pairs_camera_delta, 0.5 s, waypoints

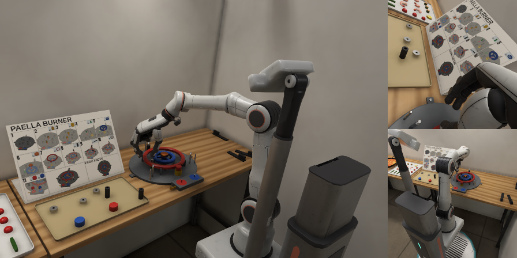R -218 110 1354, -14 91 39, -99 -10 -12, 33, tips 21 39 177, 33 94 178, 9 93 178, -14 57 94, -31 56 84. Base. Camera 760, 12 -91 -39

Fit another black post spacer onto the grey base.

position x=+13 y=+92 z=-179 rotation rx=-2.5 ry=+18.6 rz=+7.3 grip=-1 thumb thumb_x=+0 thumb_y=+0 thumb_z=+0 index index_x=+0 index_y=+0 index_z=+0 middle middle_x=+0 middle_y=+0 middle_z=+0 ring ring_x=+0 ring_y=+0 ring_z=+0 little little_x=+0 little_y=+0 little_z=+0
